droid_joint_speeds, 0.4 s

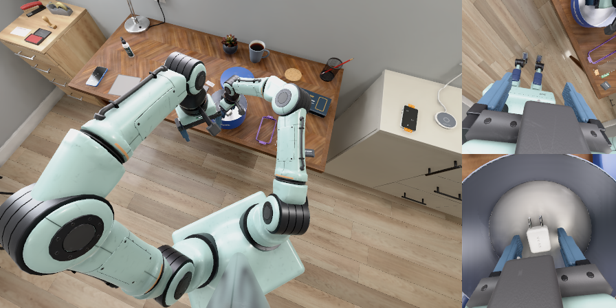R joints 25 54 28 77 -52 46 0, 524 -240 24, 16 6 -98, 37 -93 0, 66. L joints -47 21 0 93 -18 78 51, 292 -55 340, 0 0 -100, 0 -100 0, 94. Torso joints 325. Camera 6 -23 836, 33 -15 -93, -42 -91 0

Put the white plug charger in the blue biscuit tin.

[-0.01, -0.35, 0.12, 0.07, 0.21, 0.28, -0.09, 0.30, 0.00, 0.00, 0.00, 0.00, 0.00, 0.00, 0.00, 0.00, 0.000]
